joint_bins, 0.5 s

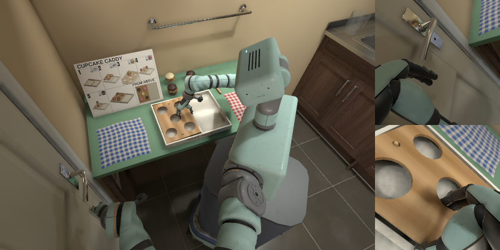R joints 29 55 -25 116 95 -97 34, 413 -229 837, -28 -10 -95, 70 66 -28, 48, tips 12 6 105, 18 70 105, 3 64 104. L joints -53 96 61 127 96 -63 55, 390 404 1014, 0 0 -100, -100 0 0, 81, tips 13 10 103, 18 -89 104, 3 -90 105. Torso joints 229. Base. Camera 106 474 1717, 24 -57 -78, -91 -41 2

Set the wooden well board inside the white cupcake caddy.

129 128 127 128 127 127 131 219 127 115 127 128 141 128 128 140 128 128 128 128 128 128 128 128 255 128 128 128 128 128 128 128 128 128 128 128 128 128
